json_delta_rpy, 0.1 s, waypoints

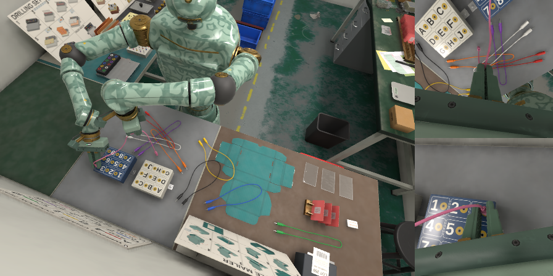R 665 -209 71, 61 21 -76, 34 -94 1, 10. L 520 -43 240, 0 0 -100, -77 -64 0, 1. Base. Camera 762 284 875, -44 -11 -89, -35 93 6

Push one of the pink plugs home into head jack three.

{"right": {"position": {"x": -0.1, "y": 0.6, "z": 2.3}, "rotation": {"roll": -0.3, "pitch": 0.6, "yaw": 0.0}, "grip": 0.00}, "left": {"position": {"x": -0.2, "y": -0.4, "z": 0.0}, "rotation": {"roll": 0.4, "pitch": 0.1, "yaw": 0.0}, "grip": 0.00}, "base": {"forward": 0.2, "left": -0.2, "turn_left": 0.0}}
